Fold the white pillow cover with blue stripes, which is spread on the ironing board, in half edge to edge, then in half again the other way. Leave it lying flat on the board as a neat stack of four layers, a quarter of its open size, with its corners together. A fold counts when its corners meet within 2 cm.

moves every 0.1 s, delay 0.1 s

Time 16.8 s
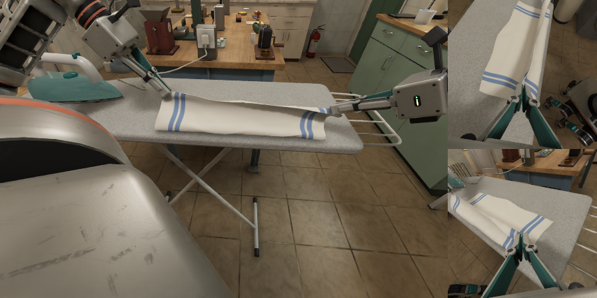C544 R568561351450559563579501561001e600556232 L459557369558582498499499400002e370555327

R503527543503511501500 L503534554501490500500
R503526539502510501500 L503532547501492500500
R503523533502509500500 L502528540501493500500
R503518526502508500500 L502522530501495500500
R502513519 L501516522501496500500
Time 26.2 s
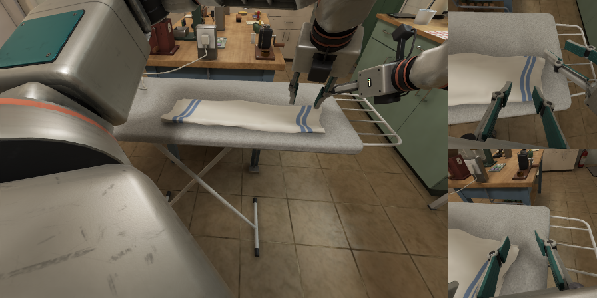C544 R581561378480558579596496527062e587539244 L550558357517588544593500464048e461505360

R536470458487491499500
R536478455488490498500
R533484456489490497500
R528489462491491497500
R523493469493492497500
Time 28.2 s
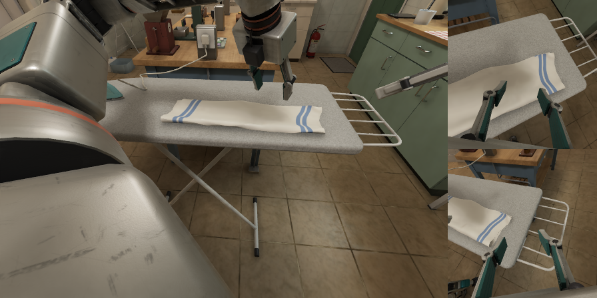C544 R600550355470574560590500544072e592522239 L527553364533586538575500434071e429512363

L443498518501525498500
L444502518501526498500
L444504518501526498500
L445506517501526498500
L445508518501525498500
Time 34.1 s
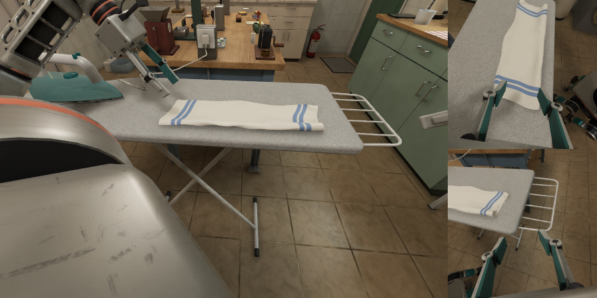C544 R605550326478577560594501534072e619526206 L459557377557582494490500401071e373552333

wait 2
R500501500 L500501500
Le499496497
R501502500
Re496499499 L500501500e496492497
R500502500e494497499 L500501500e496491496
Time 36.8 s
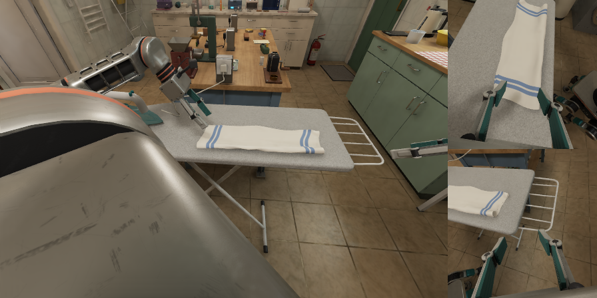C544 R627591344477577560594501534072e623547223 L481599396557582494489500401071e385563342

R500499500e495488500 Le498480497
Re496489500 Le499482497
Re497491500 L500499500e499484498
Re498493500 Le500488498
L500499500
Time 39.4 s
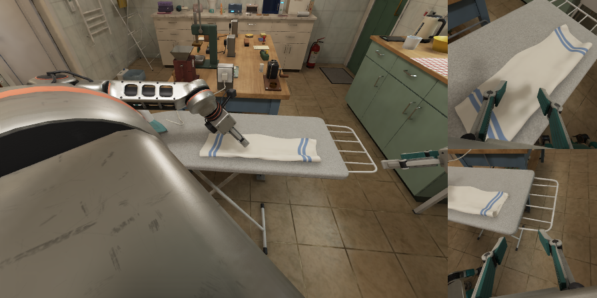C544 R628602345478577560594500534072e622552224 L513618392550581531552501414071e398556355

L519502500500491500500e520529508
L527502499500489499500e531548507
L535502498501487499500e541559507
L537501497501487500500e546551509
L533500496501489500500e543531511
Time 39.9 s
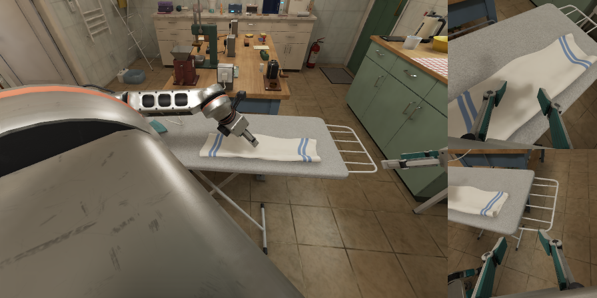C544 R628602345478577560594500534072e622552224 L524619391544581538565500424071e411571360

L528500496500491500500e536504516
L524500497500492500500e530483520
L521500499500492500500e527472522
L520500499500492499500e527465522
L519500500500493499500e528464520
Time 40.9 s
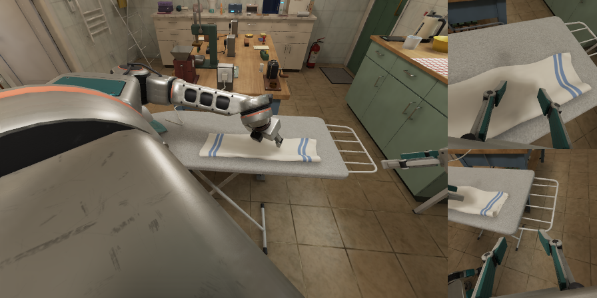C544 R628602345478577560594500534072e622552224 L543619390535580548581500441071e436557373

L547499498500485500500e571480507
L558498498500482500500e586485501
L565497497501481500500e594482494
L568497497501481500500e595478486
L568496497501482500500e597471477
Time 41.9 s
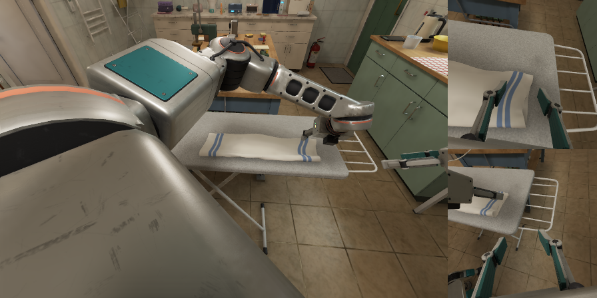C544 R628602345478577560594501534072e622552224 L588617389511580559598501482071e499540364

hold
hold
L502500500
hold
hold
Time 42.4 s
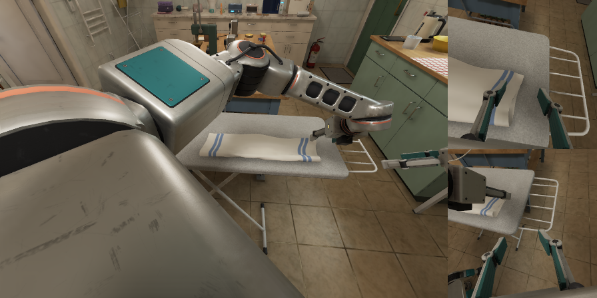C544 R628602345478577560594500534072e622552224 L594617388508580560599500487071e509540357

L499505501499500500474
R500500500 L496512502
L491521504497500502500
L487528505496501503500
L489527505
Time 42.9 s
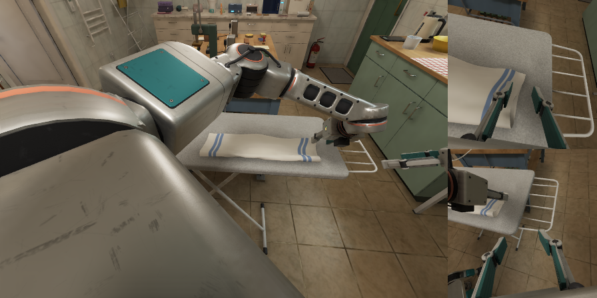C544 R628602345478577560594500534072e622552224 L593621389507581558599501487045e508541358

L492522503
L497516501499500501500
L499512501
L500510500
L499508500499500500497
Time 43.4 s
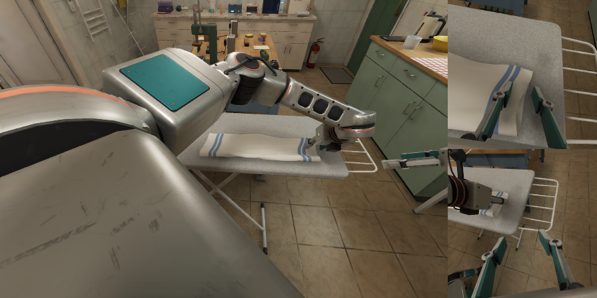C544 R628602345478577560594500534072e622552224 L590629390505582556599503486045e507546359

L497506500
L495506500499500500491
L493506501
L491506501500500501490
L490506501
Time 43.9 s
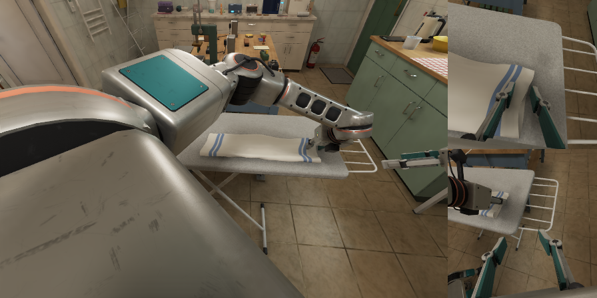C544 R628602345478577560594500534072e622552224 L589629391506582556599502486027e506546360

L492506501500500501490
L491506501
L492506501499500500491
L491506501
L491506502499500500494
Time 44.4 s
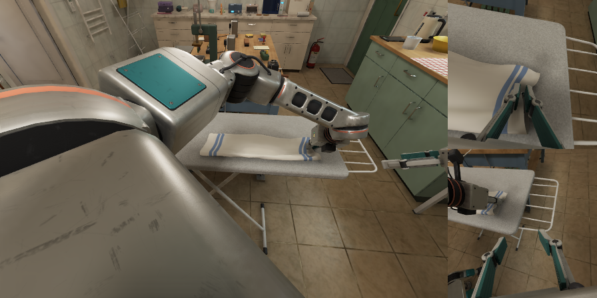C544 R628602345478577560594500534072e622552224 L587629391506582556599502486011e504546361

L493506502499500501495
L495505502
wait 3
L497505501
hold
hold
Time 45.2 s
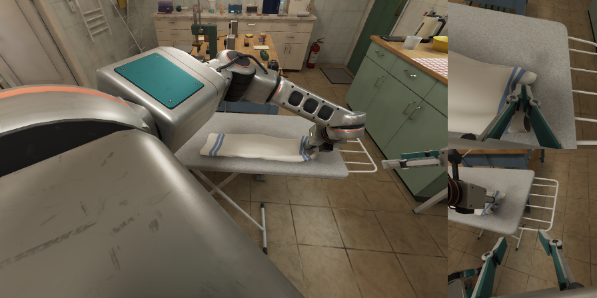C544 R628602345478577560594500534072e622552224 L585629391507583556599502486004e503546362

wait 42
L497504501
L497502501
L493496501500499499500
L488488502500499498500
L482479503
L480473503500500499495
L484479501
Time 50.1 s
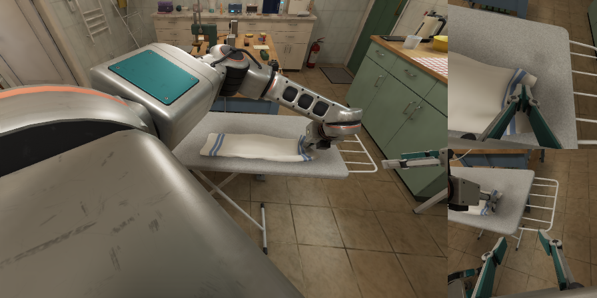C544 R628602345478577560594501534072e622552224 L582625391508582556599500486002e499543364

hold
hold
hold
hold
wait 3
L509502499500500501500
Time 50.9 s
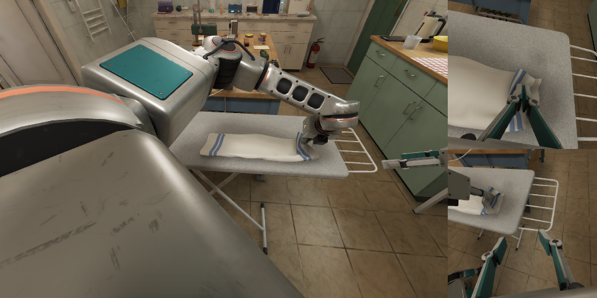C544 R628602345478577560594500534072e622552224 L578621391507583556599500486001e495540366

L517505498500500502500
L521511498
L517517498
L509519499
L502517500500500500514
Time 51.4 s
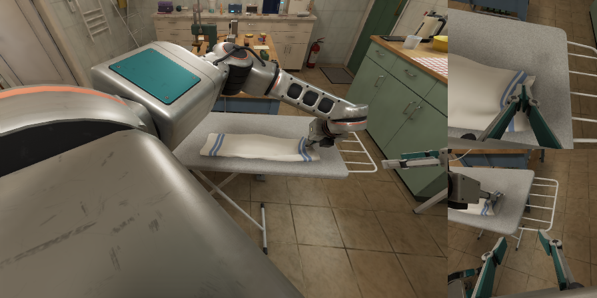C544 R628602345478577560594501534072e622552224 L584625391505583556599502487001e501542363

L502512500
L505508500500500500528
L509504499
L511502498500500500517
L512502498500501501500
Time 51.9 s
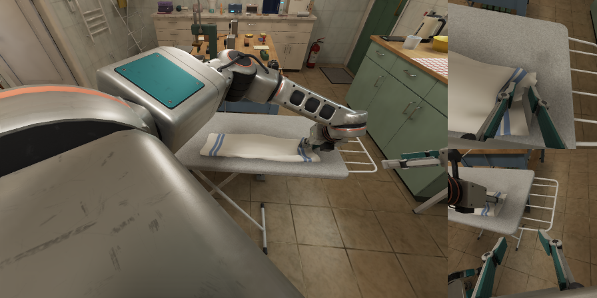C544 R628602345478577560594500534072e622552224 L586629391505583556599503487035e503545362

L513503497
L510505498500501502500
L506507498500500502497
L501508499
L498508499500500501490
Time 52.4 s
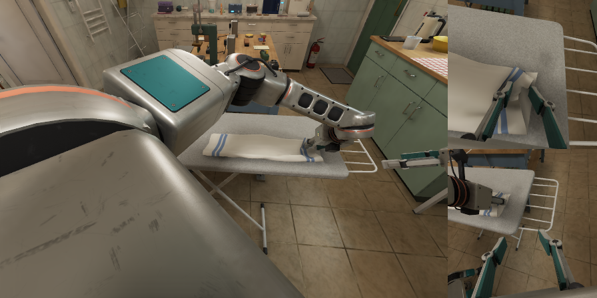C544 R628602345478577560594500534072e622552224 L590629391504582556599504486041e508547358

L495508500
L495508500499500501493
L494508500499500501500
L492509501499500501491
L490509501
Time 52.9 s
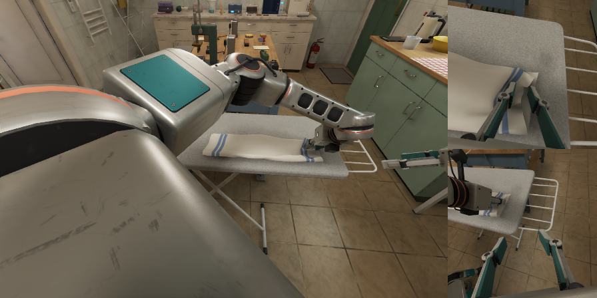C544 R628602345478577560594500534072e622552224 L589629391504582557599504486023e507546359

L489509502499500501493
L488509502499499502500
L489509502499499502491
L489509502
L490508502
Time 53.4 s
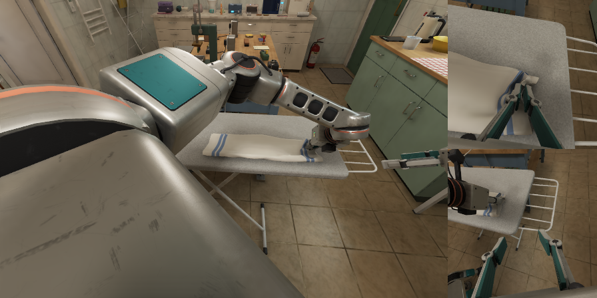C544 R628602345478577560594500534072e622552224 L587629391505582557599504486007e505546360

L490508502499499502495
hold
hold
hold
L496507501
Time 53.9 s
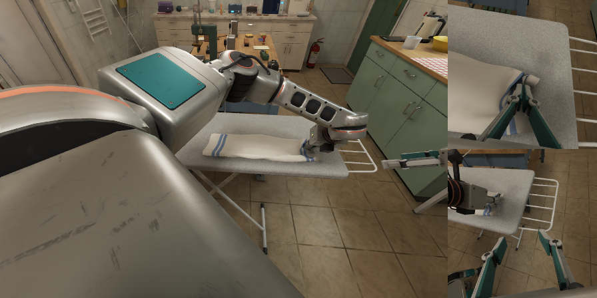C544 R628602345478577560594500534072e622552224 L585629391504582557599504486002e504546361

L496506501
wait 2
L497500501500500500500
L497493501
L498487501
L499482501
L500480499
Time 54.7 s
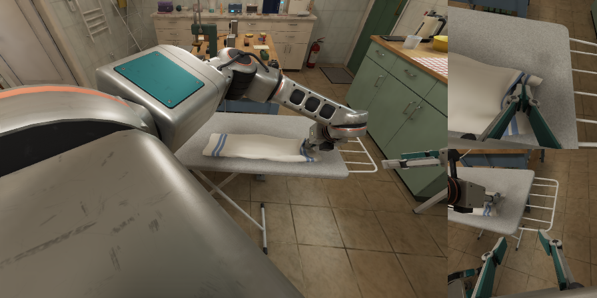C544 R628602345478577560594501534072e622552224 L585627391504582557599504486002e503544361

L498482500499500500500
L498487500
hold
hold
hold
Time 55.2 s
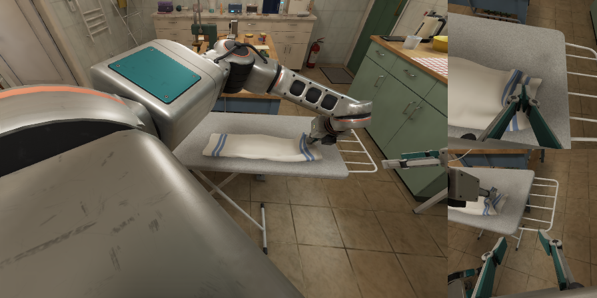C544 R628602345478577560594500534072e622552224 L584621391504583556599504486002e502540363

hold
L504507500500500498500
L508513499499500496500
L511517499498500496500
L512515499498500497526
L508510500
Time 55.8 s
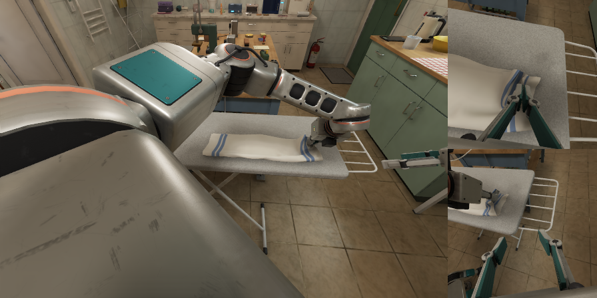C544 R628602345478577560594500534072e622552224 L586625391507583555599501487002e503544362

hold
L502502500
hold
hold
L501499500499500500514
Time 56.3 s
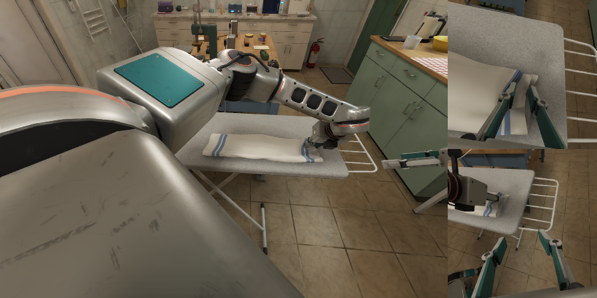C544 R628602345478577560594500534072e622552224 L588627391507584554599500487028e503545361

L504495502496500500500
L507491505492500501511
L511488509488500502500
L513488512486500502500
L512492513486500502500
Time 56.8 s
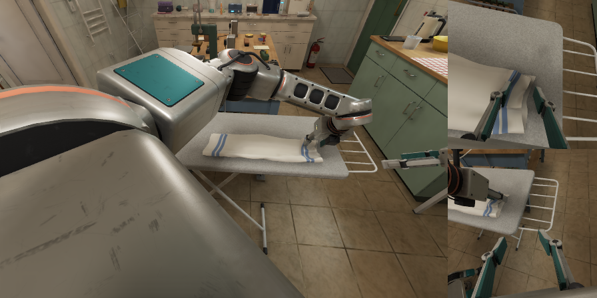C544 R628602345478577560594500534072e622552224 L590624392506588547599500487052e506545360

L509496512487500501500
L505499507491500501500
L502500504495500500503
hold
hold
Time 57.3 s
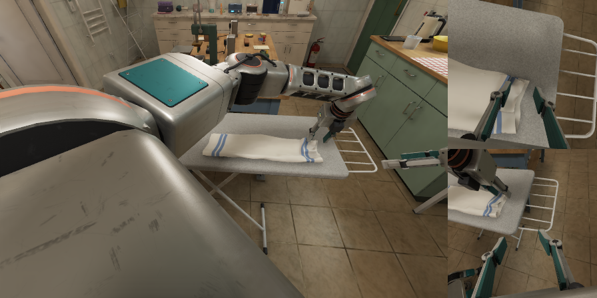C544 R628602345478577560594500534072e622552224 L593623396504594534599500487052e509546357

hold
hold
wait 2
L501506502500499502493
L502512503501497503500
L502517503501497504500
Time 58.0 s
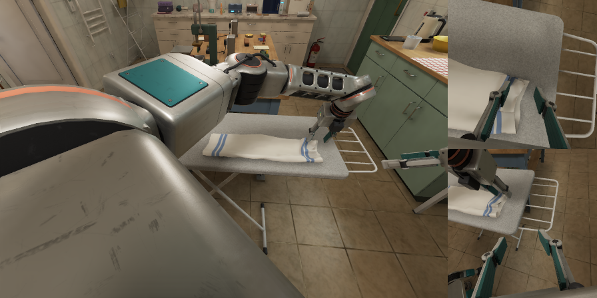C544 R628602345478577560594500534072e622552224 L593623396505594534599500487055e509546357

L502518502
L500515501
L499512500
L497507501
L495506501500500501490
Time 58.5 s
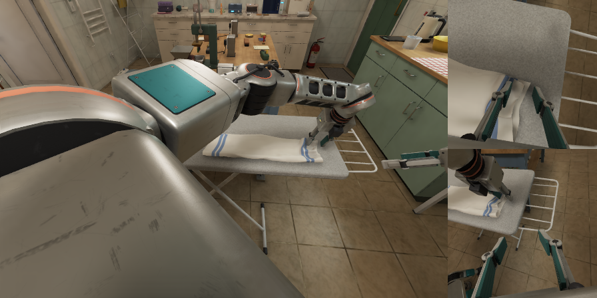C544 R628602345478577560594500534072e622552224 L594629397501594535599503489047e514550353

L493506501
L491506501499500501480
L489506501
L489506502500500501485
L491506501
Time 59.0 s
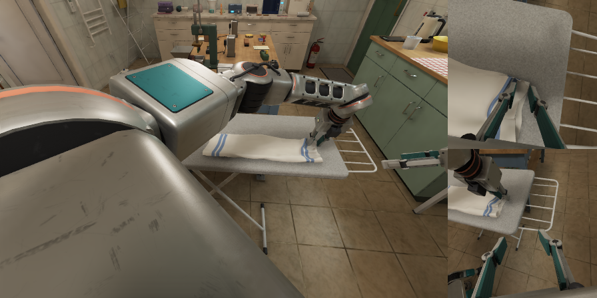C544 R628602345478577560594500534072e622552224 L592629397501594535599503489027e512549355

L491506501500500501491
L491506501
L491505501499499500495
L492505501499499501495
hold
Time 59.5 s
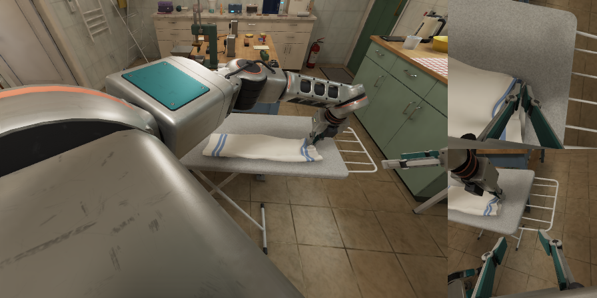C544 R628602345478577560594500534072e622552224 L589629398501594535599503489006e509549358

hold
hold
L499505500500500500500
hold
hold
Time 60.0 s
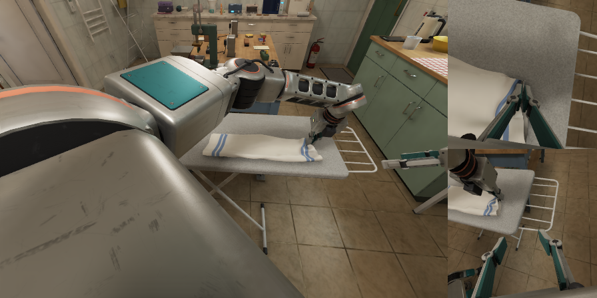C544 R628602345478577560594500534072e622552224 L588629398500594534599504490003e508549358

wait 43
L499504500
L499502500
L497495500500500499500
L494487501
L489477501500500498500
L486471502
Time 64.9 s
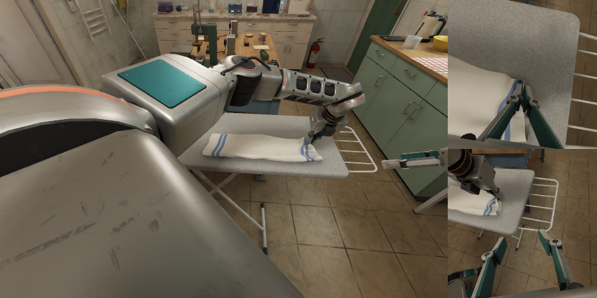C544 R628602345478577560594501534072e622552224 L587628397501594535599503490003e506548359

L489477501
hold
hold
hold
hold
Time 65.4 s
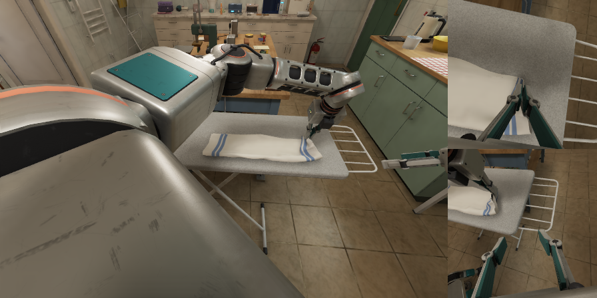C544 R628602345478577560594501534072e622552224 L584621398502594534599502490003e501543363

hold
L493492501499501499500
L486484502499501498500
L475473503
L467466504499500497500
L460461505499500495500
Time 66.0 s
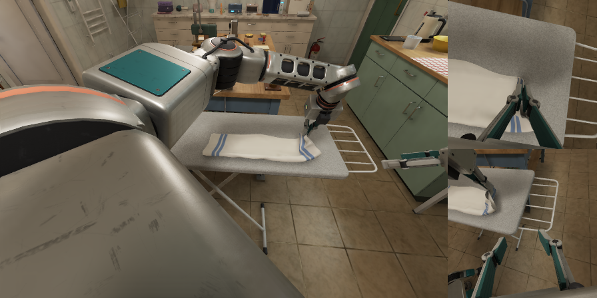C544 R628602345478577560594501534072e622552224 L579616398504594534599500489003e496540366

L455460505498500491500
L451461505498501487500
L450463505497501483500
L450467506497501480500
L451472506497501478500
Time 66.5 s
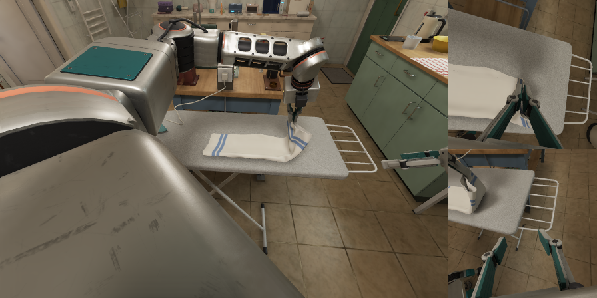C544 R628602345478577560594501534072e622552224 L559599401522592532597481488003e461534375

L450479506497500477500
L448486506497501478500
L445497506497501480500
L444507506498501484500
L447516506
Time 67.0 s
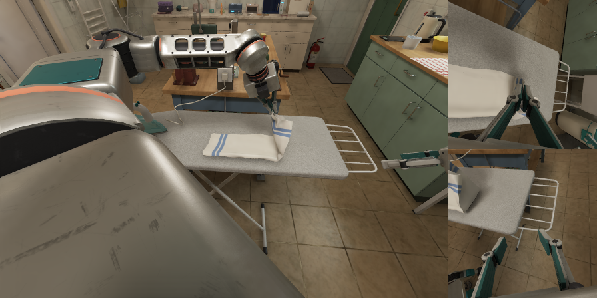C544 R628602345478577560594501534072e622552224 L541594403546584529589456488003e431539373

L454519505
L469515503
L483509502499501499500
hold
hold
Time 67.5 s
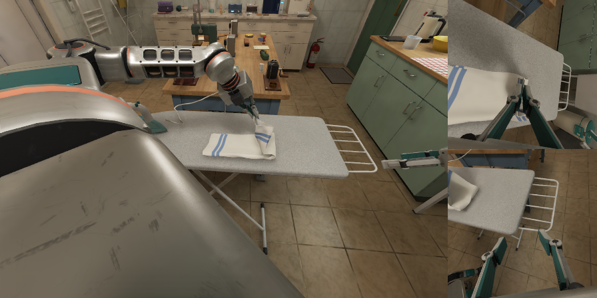C544 R628602345478577560594501534072e622552224 L526600405552581528586450488003e411542365

L500500500500500500500
hold
hold
hold
hold
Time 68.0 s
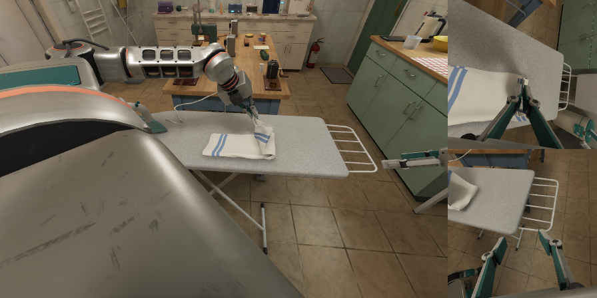C544 R628602345478577560594500534072e622552224 L526600405552581528586450488003e411542365

L501497500498503498500
L501492500496507496500
L502485501494512492500
L503479502493516489500
L503476502492518486500
L503477502491520485500
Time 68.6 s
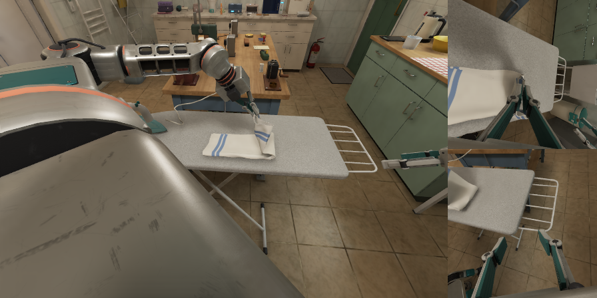C544 R628602345478577560594500534072e622552224 L527595405561578515579442481003e408542364

L504480501491520485500
L504484501491521486500
L504488501491521487500
L504490501491521487500
L503491501492518488500
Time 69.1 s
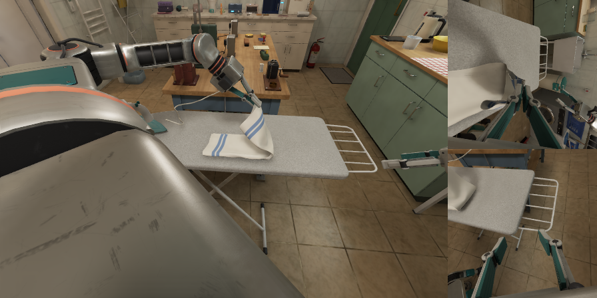C544 R628602345478577560594500534072e622552224 L528589405574567490562428470003e410542365

L503493500493515490500e520501511
L502495500496510494500
hold
hold
L500500499
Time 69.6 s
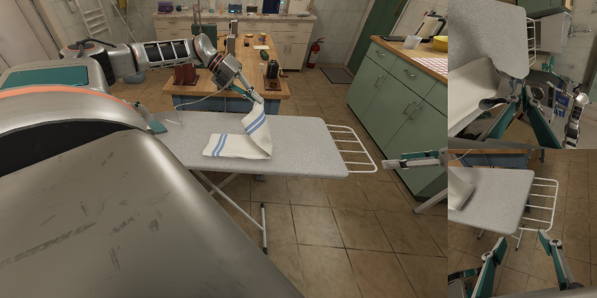C544 R628602345478577560594500534072e622552224 L529586405577556470547418466003e417543368

hold
hold
L500500500
hold
hold
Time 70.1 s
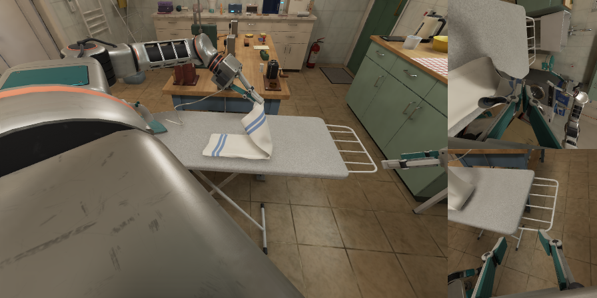C544 R628602345478577560594501534072e622552224 L529586405577556470547418466003e417543368

hold
hold
hold
hold
hold
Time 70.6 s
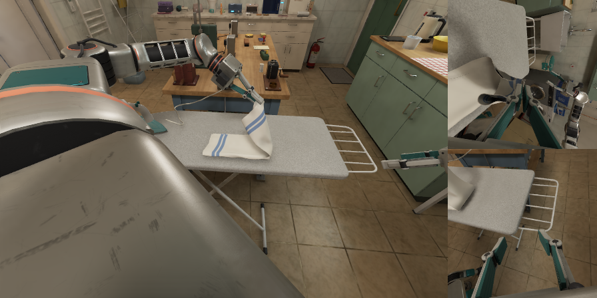C544 R628602345478577560594501534072e622552224 L529586405577556470547418466003e417543368

hold
hold
hold
hold
hold
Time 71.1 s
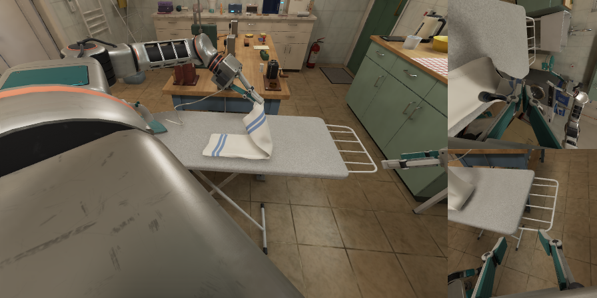C544 R628602345478577560594500534072e622552224 L529586405577556470547418466003e417543368

hold
hold
L494506499500496500500
L488512498501492502500
L480521497502487504500
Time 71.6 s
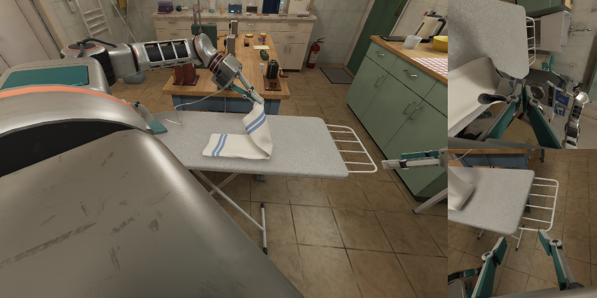C544 R628603345478577560594501534072e622552224 L528587405577557471547418467003e414543367

L474526496503483505500
L470530495503480506500
L468532495503479506500
L466532495502479506500
L465533496502480506500
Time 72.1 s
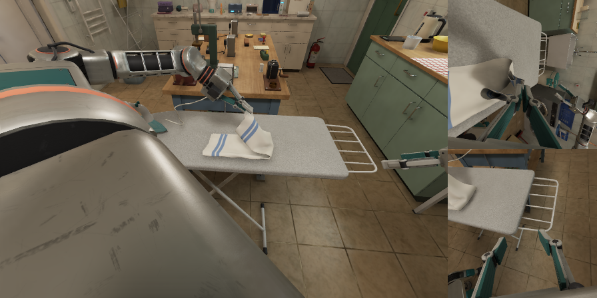C544 R628602345478577560594501534072e622552224 L519597404578562490559423476003e402542360

L468529497501482505500
L473524497501485504500
L483515498501490503500
hold
hold
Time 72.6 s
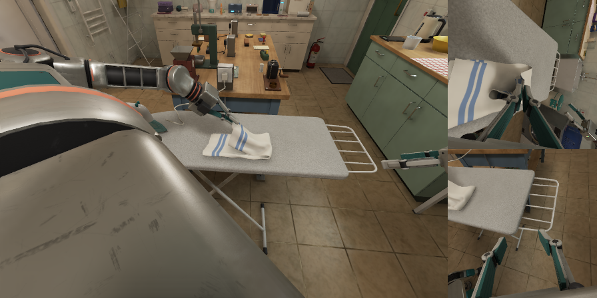C544 R628602345478577560594501534072e622552224 L508608402573567509568427489003e392541352

L499501500
hold
hold
L495505500500500501500
L490510500500500502500
L481518500500500504500
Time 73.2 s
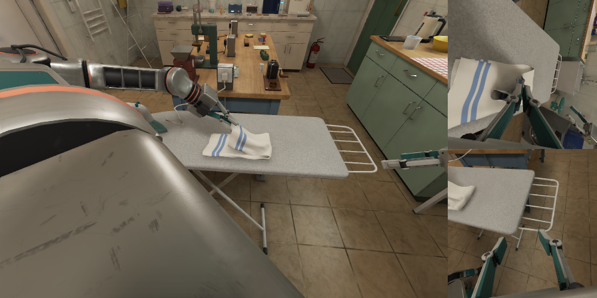C544 R628602345478577560594500534072e622552224 L506609402572568511569428490003e391540351

L475524501501500506500
L471528505502499507500
L471529509502499507500
L475525511502498507500
L480520511502498506500
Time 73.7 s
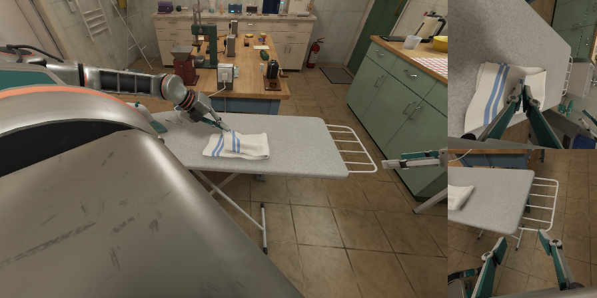C544 R628602345478577560594500534072e622552224 L498617403568573512574433489003e389540349

L486514510
L490510509502499503500
hold
L497504503
hold
